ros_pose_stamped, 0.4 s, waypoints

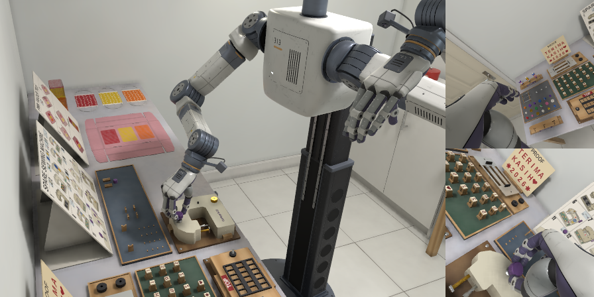R 491 6 81, 0 0 -100, 98 20 0, 18, tips 15 29 124, 24 62 126, 6 63 125, -10 40 63, -21 40 57. L 320 473 535, 0 0 -100, -100 0 0, 96, tips 15 12 123, 21 -106 124, 4 -106 125, -13 -107 122, -28 -104 102. Base. Camera 939 921 859, -48 -74 -48, -85 53 4
right_pose: {position: {x: 0.4906, y: 0.0063, z: 0.0815}, orientation: {x: 0.633, y: 0.774, z: 0.000, w: 0.001}}
right_gripper: {position: 0.0184}
right_thumb: {thumb_x: 0.0147, thumb_y: 0.0294, thumb_z: 0.1239}
right_index: {index_x: 0.0241, index_y: 0.0623, index_z: 0.1256}
right_middle: {middle_x: 0.0063, middle_y: 0.0633, middle_z: 0.1250}
right_ring: {ring_x: -0.0097, ring_y: 0.0401, ring_z: 0.0631}
right_little: {little_x: -0.0209, little_y: 0.0395, little_z: 0.0574}
left_pose: {position: {x: 0.3198, y: 0.4727, z: 0.5349}, orientation: {x: -0.708, y: 0.707, z: 0.000, w: 0.000}}
left_gripper: {position: 0.0960}
left_thumb: {thumb_x: 0.0150, thumb_y: 0.0120, thumb_z: 0.1231}
left_index: {index_x: 0.0211, index_y: -0.1057, index_z: 0.1242}
left_middle: {middle_x: 0.0040, middle_y: -0.1062, middle_z: 0.1253}
left_ring: {ring_x: -0.0126, ring_y: -0.1069, ring_z: 0.1215}
left_little: {little_x: -0.0282, little_y: -0.1044, little_z: 0.1022}
base: {forward: 0.0000, left: 0.0000, turn_left: 0.000}

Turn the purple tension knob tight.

right_pose: {position: {x: 0.4912, y: 0.0064, z: 0.0813}, orientation: {x: 0.839, y: 0.544, z: 0.000, w: 0.002}}
right_gripper: {position: 0.0034}
right_thumb: {thumb_x: 0.0159, thumb_y: 0.0377, thumb_z: 0.1217}
right_index: {index_x: 0.0228, index_y: 0.0567, index_z: 0.1241}
right_middle: {middle_x: 0.0060, middle_y: 0.0590, middle_z: 0.1240}
right_ring: {ring_x: -0.0097, ring_y: 0.0401, ring_z: 0.0596}
right_little: {little_x: -0.0208, little_y: 0.0397, little_z: 0.0546}
left_pose: {position: {x: 0.3199, y: 0.4728, z: 0.5348}, orientation: {x: -0.708, y: 0.707, z: 0.000, w: 0.000}}
base: {forward: 0.0000, left: 0.0001, turn_left: 0.000}
